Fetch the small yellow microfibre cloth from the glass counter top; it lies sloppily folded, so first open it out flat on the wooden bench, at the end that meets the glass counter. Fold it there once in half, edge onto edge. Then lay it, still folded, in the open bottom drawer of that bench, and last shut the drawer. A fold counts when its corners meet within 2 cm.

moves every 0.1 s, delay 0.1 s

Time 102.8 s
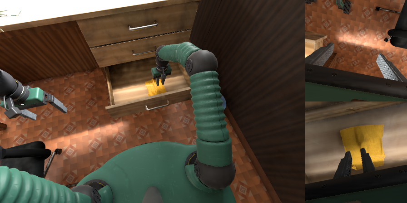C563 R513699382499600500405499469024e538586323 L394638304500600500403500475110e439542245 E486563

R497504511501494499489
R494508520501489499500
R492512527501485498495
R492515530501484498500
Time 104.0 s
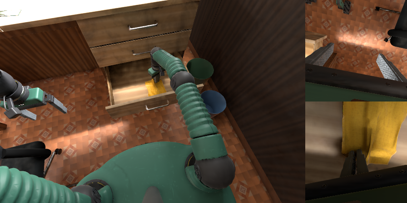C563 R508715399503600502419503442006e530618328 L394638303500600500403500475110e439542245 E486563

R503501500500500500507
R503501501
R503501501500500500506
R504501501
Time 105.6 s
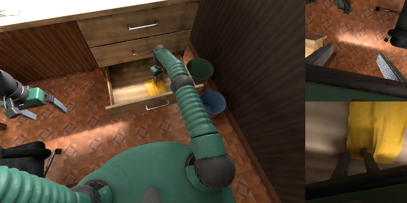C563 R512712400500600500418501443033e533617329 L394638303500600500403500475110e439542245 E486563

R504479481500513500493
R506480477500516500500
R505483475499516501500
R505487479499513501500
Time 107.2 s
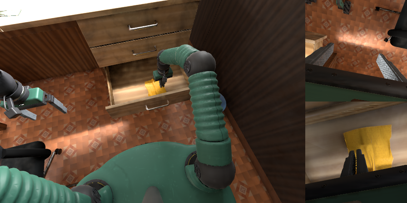C563 R517705380502600501404502471004e538586323 L394638304500600500403500475110e439543245 E486563

R506517484
R502517492e500510505
R501514497e501511505
R501509500e500509504
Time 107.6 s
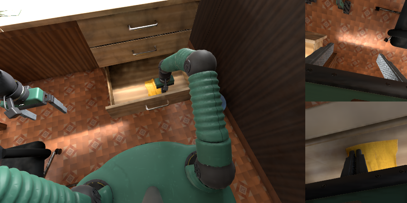C563 R520713373503600501404503473004e538587323 L394639304500600500403500475110e439543245 E486563

R501505499e499506502
R501501500500500500506e500503501
R502500500e501502501
R503500500500500499510e501502501
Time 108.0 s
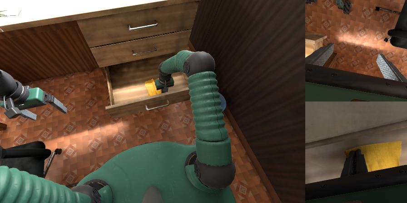C563 R520715373503600501404503473010e538588324 L394638304500600500403500475110e439542245 E486563

R503500500
R503500500500500500506
R504500500
R504500500500500500505
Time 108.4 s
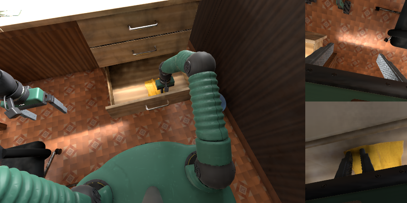C563 R521715373503600501404503473021e539588324 L394639304500600500403500475110e439543245 E486563

R504500500
R504500500500500500503
R504500500
R503500500500500501500
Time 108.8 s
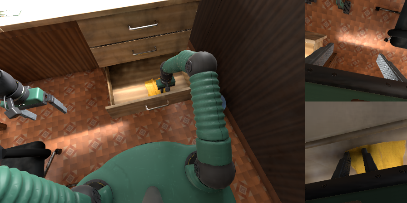C563 R522715374503600501404503473030e540588324 L394638304500600500403500475110e439543245 E486563

R502501500500500502500
hold
R501498499499500501500
R501494499
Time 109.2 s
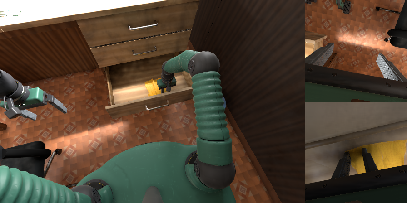C563 R522715374501600501404501473030e541589325 L394638304500600500403500475110e439543245 E486563

R499486501
R496478503501499500496
R490472506500499500497
R485469509500499500500
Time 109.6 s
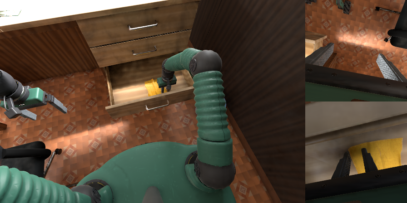C563 R522710374501600501404501473025e542586323 L394638304500600500403500475110e439543245 E486563

R481468513500498500497
R480469514500498500495
R484476511
R490485507500499500500
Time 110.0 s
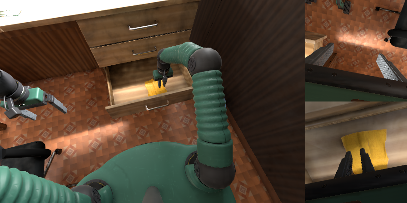C563 R514696380501600501405501470021e538582321 L394638304500600500403500475110e439543245 E486563

R495493503
hold
R500498499
hold
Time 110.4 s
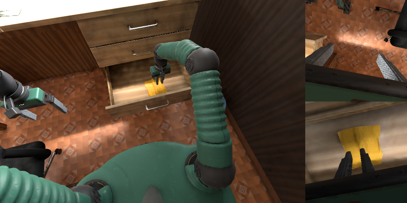C563 R512694381501600501405501469021e538582321 L394638304500600500403500475110e439543245 E486563

hold
R499505500
R496512502
R492521504499500501500
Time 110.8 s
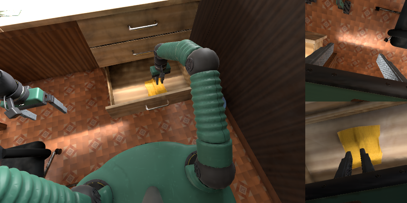C563 R511696381501600500405501470021e537584322 L394638304500600500403500475110e439543245 E486563

R490528505
R491532504
R494530502
R497523501
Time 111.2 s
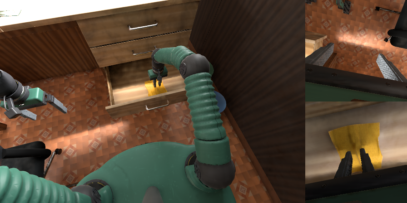C563 R507708383500600499405500470021e534595326 L394638304500600500403500475110e439542245 E486563

R499516501
R500509500
R500505499
R500502499
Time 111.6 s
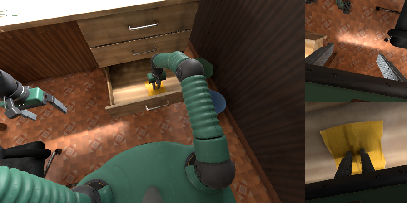C563 R507715384500600499405500470021e533599327 L394638303500600500403500475110e439543245 E486563

hold
R500499500500499500494
R500500500
hold
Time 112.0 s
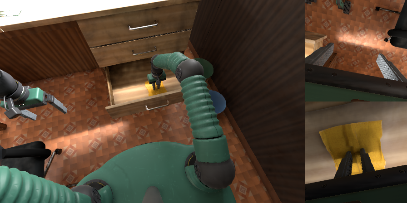C563 R507715384500600499405500469016e533600327 L394639304500600500403500475110e439543245 E486563

R501500499
R501500499500501500492
R501500499500501500492
R501500499500500500504
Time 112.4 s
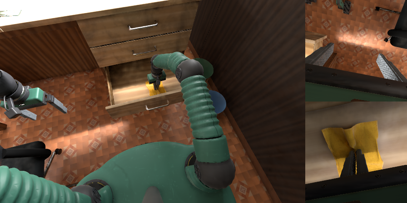C563 R507715384500600499405499469005e533600327 L394639304500600500403500475110e439543245 E486563

hold
hold
R500500499500500500495
R500500499500500500495
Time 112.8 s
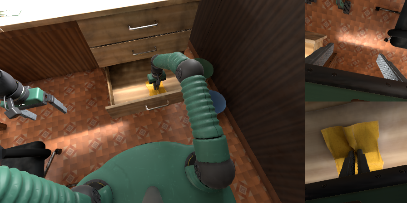C563 R507715384499600500405499469003e533600327 L394639304500600500403500475110e439543245 E486563

hold
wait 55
R501496499
R501490499
R501481500
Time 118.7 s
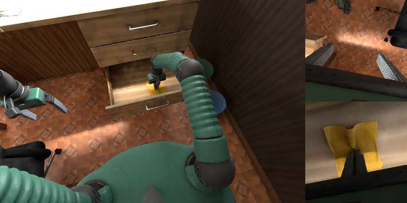C563 R507714383500600499405499469003e533598326 L394639304500600500403500475110e439543245 E486563

R501474500
R502469500
R504468500
R508468502
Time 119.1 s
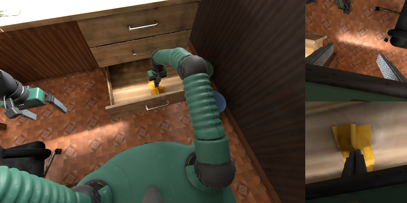C563 R507704384500600500405500469003e535590324 L394638304500600500403500475110e439543245 E486563

R512470502
R515475503
R518481504
R516488504
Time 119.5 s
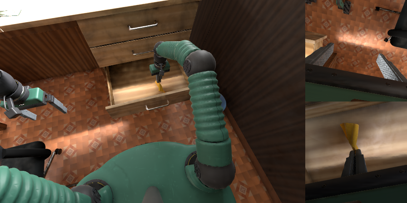C563 R512693385500600500405499469003e539584322 L394638304500600500403500475110e439543245 E486563

R511493502
R506496501
hold
hold
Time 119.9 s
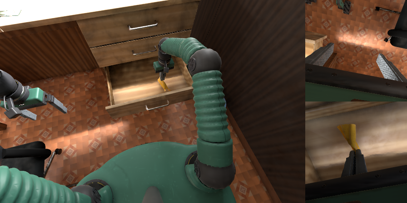C563 R516690386499600500405499469003e540584322 L394638304500600500403500475110e439543245 E486563

hold
hold
hold
hold
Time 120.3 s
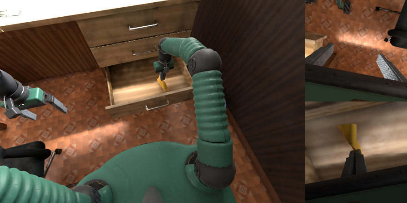C563 R516690386500600499405499469003e540584322 L394638304500600500403500475110e439543245 E486563

hold
hold
R500500499501500498500
R500503499502500494500
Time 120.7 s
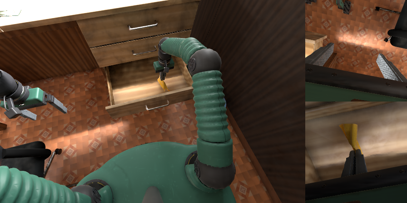C563 R516690386500600499405499469003e540584322 L394638304500600500403500475110e439543245 E486563

R499506499504500489500
R499509499505500486500
R499510499505500484500
R498511499506500483500
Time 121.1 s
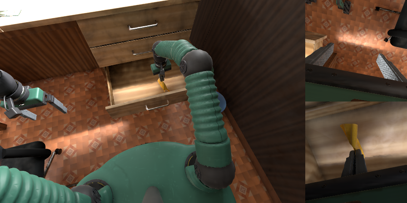C563 R516694386516599505406516470003e529586321 L394638304500600500403500475110e439543245 E486563

R493511498506500484500
R489511496505500487500
R484512495503500491500
R480514494502500494500
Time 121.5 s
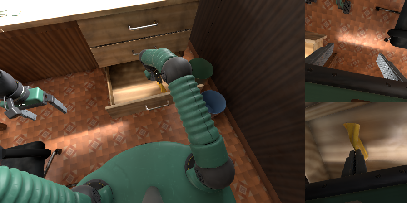C563 R513699385535593511412537471003e516592319 L394639304500600500403500475110e439543245 E486563

R478516492e484521499
R476516491501500499500e487519499
R476515491
R475514492
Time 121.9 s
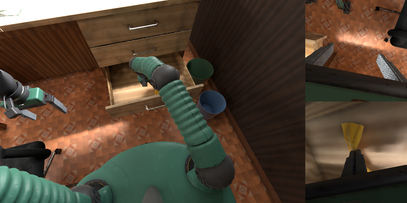C563 R504705383539591512413541472003e511598319 L394638304500600500403500475110e439542245 E486563

R477513493
R481510493500500500506
R486506495
R491502497500500500513
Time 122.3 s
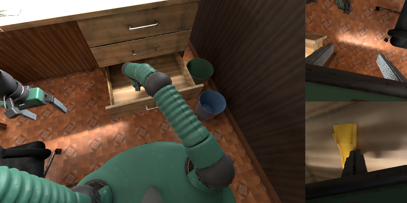C563 R495711380539591512413541472006e506606317 L394638304500600500403500475110e439542245 E486563

R495500498
R499498499500500501506
R500496499
R499492500
